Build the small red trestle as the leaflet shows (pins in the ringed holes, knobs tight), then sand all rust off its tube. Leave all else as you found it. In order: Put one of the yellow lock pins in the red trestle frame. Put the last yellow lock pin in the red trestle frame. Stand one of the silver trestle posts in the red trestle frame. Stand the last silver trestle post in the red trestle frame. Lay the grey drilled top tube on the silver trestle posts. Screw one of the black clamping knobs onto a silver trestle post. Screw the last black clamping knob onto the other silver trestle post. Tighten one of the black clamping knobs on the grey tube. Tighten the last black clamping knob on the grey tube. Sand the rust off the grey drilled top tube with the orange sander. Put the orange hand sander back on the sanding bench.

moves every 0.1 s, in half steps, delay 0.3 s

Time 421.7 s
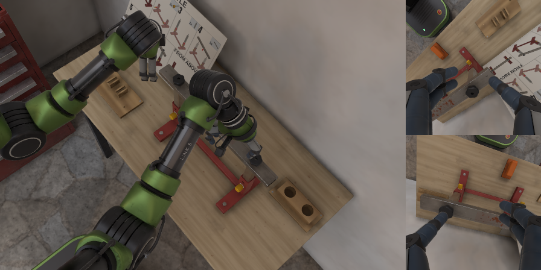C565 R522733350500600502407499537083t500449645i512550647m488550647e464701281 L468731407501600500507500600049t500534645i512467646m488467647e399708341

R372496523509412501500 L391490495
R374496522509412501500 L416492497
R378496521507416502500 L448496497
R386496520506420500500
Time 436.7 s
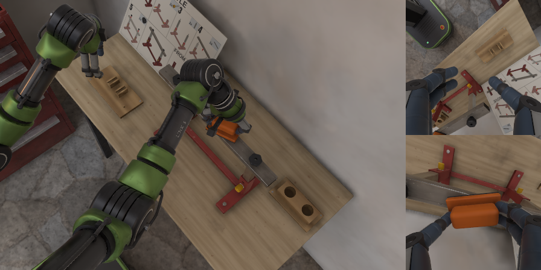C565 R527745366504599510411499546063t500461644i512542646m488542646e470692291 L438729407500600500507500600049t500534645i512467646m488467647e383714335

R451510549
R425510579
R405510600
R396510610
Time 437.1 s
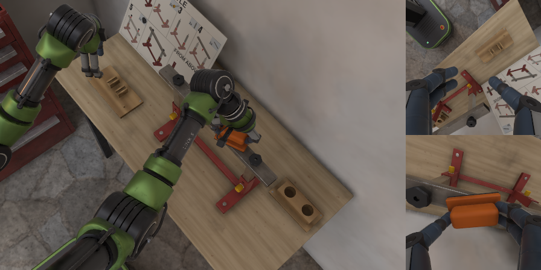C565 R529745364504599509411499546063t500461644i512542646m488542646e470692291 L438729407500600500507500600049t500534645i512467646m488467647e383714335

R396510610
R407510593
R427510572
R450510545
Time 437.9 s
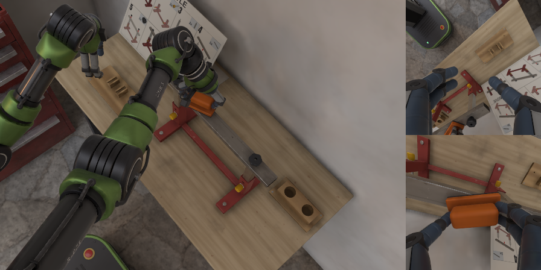C565 R507745390504600509411500546063t500461644i512541646m488542646e464669313 L438729407500600500507500600049t500534645i512467646m488467647e383714335

hold
R495484498
R492468494
R485442486500492500500
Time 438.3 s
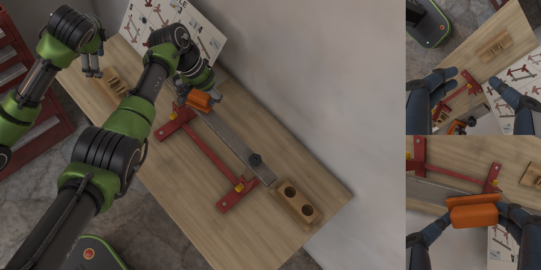C565 R506745391504599509411500546063t500461644i512541646m488542646e463668314 L438729406500600500507500600049t500534645i512467646m488467647e383714335

R476424472500484500500
R463428454500470500500
R451444437500460500500
R443466427500452500500
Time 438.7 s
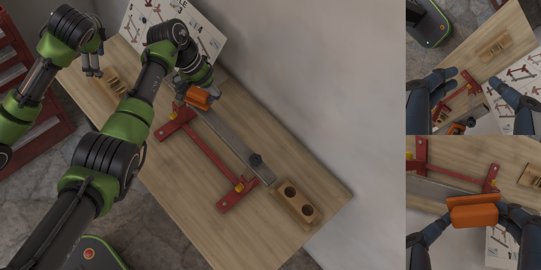C565 R504739391504600509410500543063t500461644i512542646m488542646e461676310 L438729407500600499507501600049t500534645i512467646m488467647e383714335

R440482423500448500500
R437492422500448500500
R437498422500448500500
R437502422500448500500
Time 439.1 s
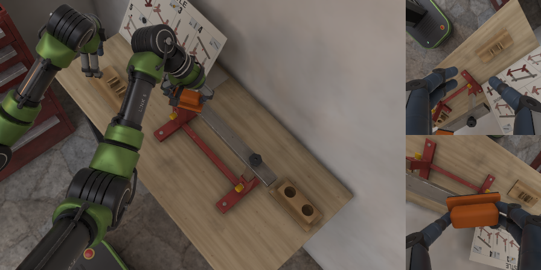C565 R496732381502599510402500522063t500461644i512542646m488542646e456691297 L438729407500600500507500600049t500534645i512467646m488467647e383714334

R438506424500448500500
R439520428503448501500
R445534432501448502500
R455554444501448502500
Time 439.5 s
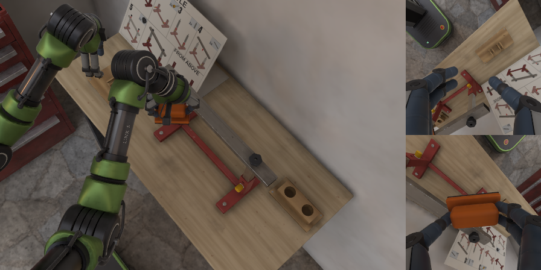C565 R486732370499599510400500494063t500461644i512542646m488542646e451703283 L438729407500600499507501600049t500534645i512467646m488467647e383714335

R467570459500448500500
R478584474502448499500
R488590485502448499500
R495594491503448501500
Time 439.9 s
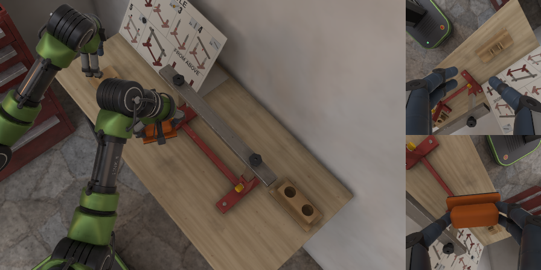C565 R479739361496599510406499467063t500461644i512542646m488542646e447710269 L438729407500600500507500600049t500534645i512467646m488467647e383714335

R498596494503450501500
R499610496503462501500
R499626496
R499640496
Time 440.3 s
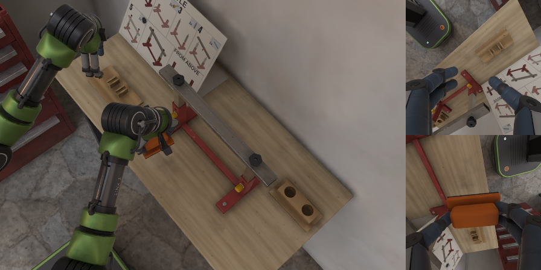C565 R477753360493599508419499442063t500461644i512542646m488542646e446712262 L438729407500600500507500600049t500534645i512467646m488467647e383714335

R501646496
R501648496
R499648496
R499646496
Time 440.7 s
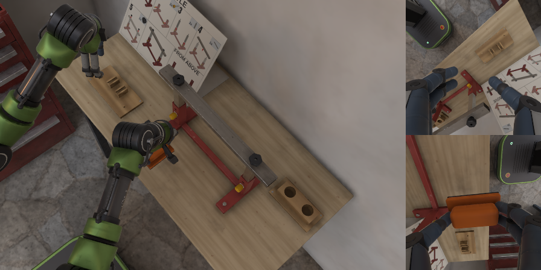C565 R477774360492599508425499434063t500461644i512542646m488542646e446713260 L438729407500600500507500600049t500534645i512467646m488467647e383714335

R499636496
R499612498t500530493
R499584496500500500500
R499556498
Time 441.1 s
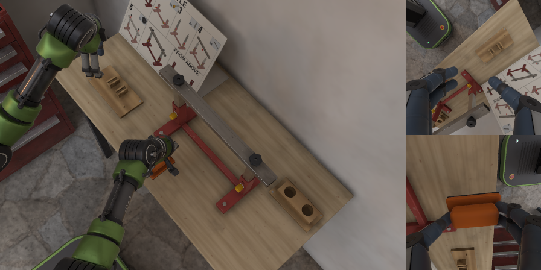C565 R477796360492599508425499434063t500461644i512542646m488542646e448711264 L438729407500600500507500600049t500534645i512467646m488467647e383714335

R499534496
R499518496
hold
hold
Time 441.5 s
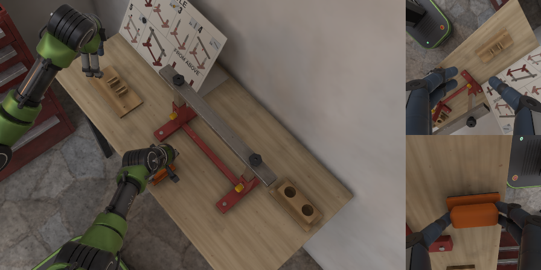C565 R477808359492599508425499434063t500461645i512542646m488542646e449709271 L438729407500600500507500600049t500534645i512467646m488467647e383714335

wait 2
R499498498t500516498i500487499m500486499
Rt500501500i500500501m500500501
Rt500499500i500501500m500501500
Rt500498500i500502500m500502500
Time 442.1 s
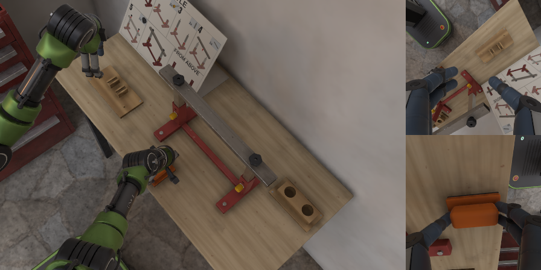C565 R477809359492599508425499434063t500461645i512542646m488542646e449708271 L438729407500600500507500600049t500534645i512467646m488467647e383714335

Rt500497500i500503500m500503500
Rt500491500i500507500m500507500
Rt500490500i500507500m500507500
Rt500493501i500504500m500504500
Ri500501500m500501500
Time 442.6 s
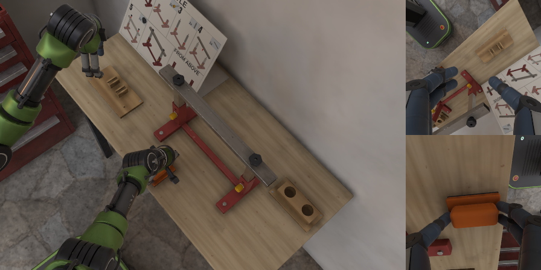C565 R477809359492599508425499434071t500457645i512545646m488545647e449708271 L438729407500600500507500600049t500534645i512467646m488467647e383714335

hold
R499488498
R499470498
R499440498
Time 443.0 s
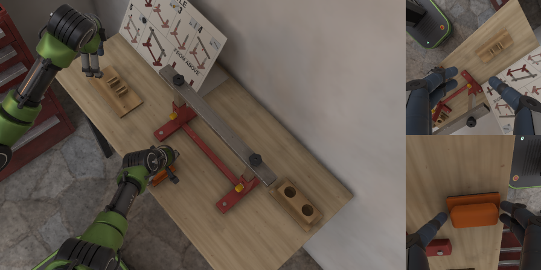C565 R477809359492599508425499434084t500448646i512550646m488550647e449708271 L438729407500600500507500600049t500534645i512467646m488467647e383714335

R499406498
R499380498
R499362496
R499354496
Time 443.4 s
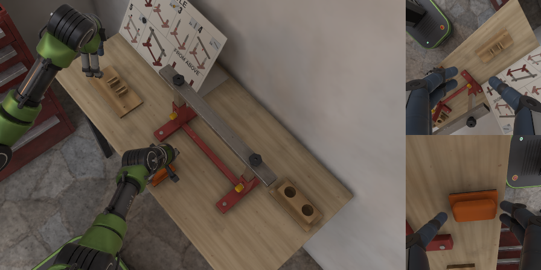C565 R477802360492599508425500434084t500448646i512550646m488550647e448710267 L438729407500600499507501600049t500534645i512467646m488467647e383714335

R499348496
R499346498
R499348498
R499348498
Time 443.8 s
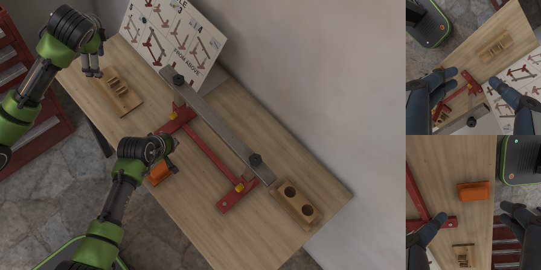C565 R477781359492599509425500434084t500448646i512550646m488550647e446713260 L438729407500600500507500600049t500534645i512467646m488467647e383714335

R501348497500502500500
R506348498500510500500
R517348500500520500500
R532352502498530501500
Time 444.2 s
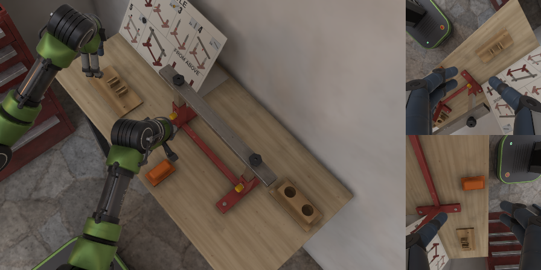C565 R477757359492599509425500434084t500448646i512550646m488550647e446713260 L438729407500600500507500600049t500534645i512467646m488467647e383714335

R550358504498534501500
R563368506498536501500
R572378507500536500500
R572396507500532500500
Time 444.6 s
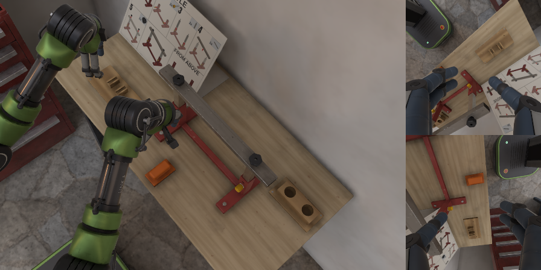C565 R481735360493599510417500444084t500448646i512550646m488550647e449710267 L438729407500600500507500600049t500534645i512467646m488467647e383714335

R561418504500526500500
R543444502500518500500
R523468499
hold
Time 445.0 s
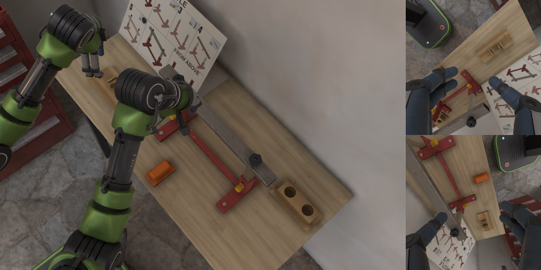C565 R492718361495599511409500460084t500448646i512550646m488550647e454705277 L438729407500600500507500600049t500534645i512467646m488467647e383714335

hold
hold
R499498498
hold
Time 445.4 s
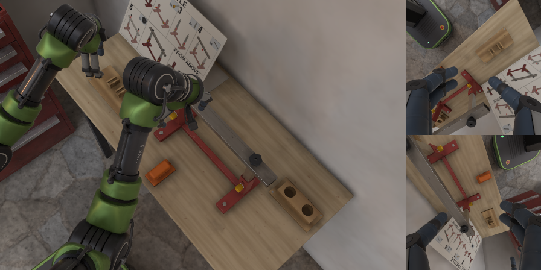C565 R495714362495599511407500464084t500448646i512550646m488550647e456704280 L438729407500600500507500600049t500534645i512467646m488467647e383714335

hold
hold
hold
hold
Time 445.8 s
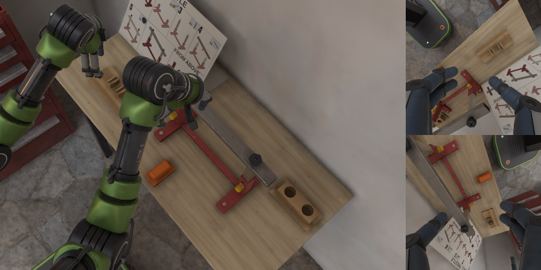C565 R495714362495599511407500464084t500448646i512550646m488550647e456703280 L438729407500600500507500600049t500534645i512467646m488467647e383714335

hold
hold
hold
hold
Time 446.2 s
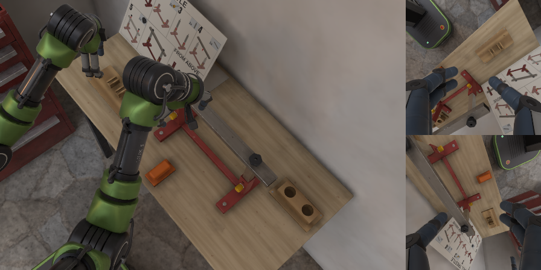C565 R495714362495599511407500464084t500448646i512550646m488550647e456703280 L438729407500600500507500600049t500534645i512467646m488467647e383714335

done
